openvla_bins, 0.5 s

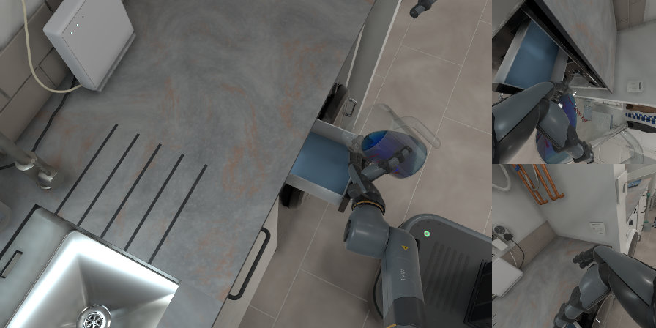R 305 -320 816, -80 35 48, 1 -80 60, 96, tips 17 -13 122, 29 106 124, 6 107 125, -18 107 121. L 302 -38 951, 67 -73 14, 42 22 -88, 96, tips 17 11 122, 30 -117 115, 6 -110 123, -18 -108 120. Camera 1799, -5 -40 -92

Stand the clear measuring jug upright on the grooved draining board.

128 128 128 128 128 128 255 128 128 128 128 128 128 128 128 128 128 128 128 111 119 112 133 95 134 247 128 128 128 128 128 128 128 128 128 128 126 127
